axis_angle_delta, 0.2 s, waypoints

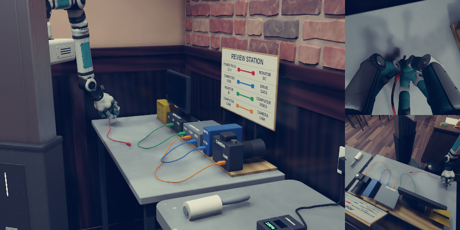R 678 -34 53, 62 -27 -74, -57 -80 -19, 3, tips 0 -9 141, 9 -3 141, 5 6 141, -3 12 144, -11 -9 144. Base. Camera -1181 -823 550, 94 24 -24, 25 -97 -1

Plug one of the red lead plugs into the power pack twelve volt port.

position: 0.8 -4.7 0.4; rotation: -0.05 -0.06 -1.00 9.0; gripper: 1.3; thumb: 0.0 1.5 -1.1; index: -2.4 0.8 -2.0; middle: -1.5 -2.0 -2.0; ring: 1.4 -2.7 -2.4; little: 2.7 1.5 -2.4
base: 0.0 0.0 0.0
